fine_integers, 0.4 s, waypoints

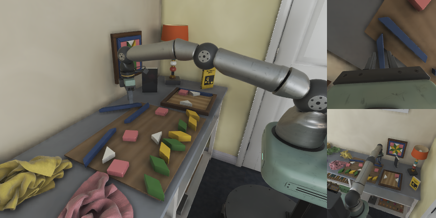R 766 22 51, -2 -3 -100, -71 71 0, 32. Base. Camera 246 719 446, 38 -80 -46, -90 -44 3
76636,2223,5060,11941,-28710,241,3156,0,0,0

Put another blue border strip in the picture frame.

76676,2079,2970,11846,-28767,241,3156,-22,-1,0
